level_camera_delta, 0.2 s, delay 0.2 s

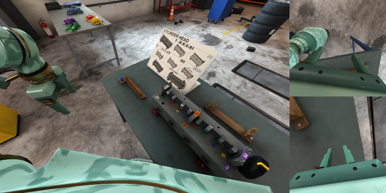R 679 464 87, -1 100 0, 88 0 48, 34. L -298 314 214, 0 100 0, -19 0 98, 92. Base. Camera 530, 0 80 59, 100 0 0

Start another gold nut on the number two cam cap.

R568518467501487499500 L500500500 B500500500
